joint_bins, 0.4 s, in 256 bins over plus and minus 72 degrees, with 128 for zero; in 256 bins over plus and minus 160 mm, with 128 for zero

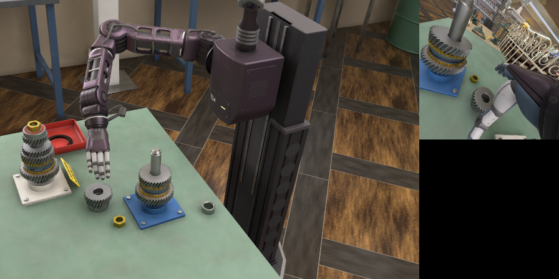R joints 96 34 -113 98 119 -25 -26, 494 20 110, -4 22 -98, 34 92 19, 81, tips 13 -31 89, 18 110 89, 3 111 91, -10 111 88, -26 105 70. Torso joints 588. Base. Camera 846 1045 992, -46 -68 -58, -86 50 10

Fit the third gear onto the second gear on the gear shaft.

123 115 130 104 139 117 141 255 128 128 128 128 128 128 128 128 128 128 128 128 128 128 128 128 128 128 128
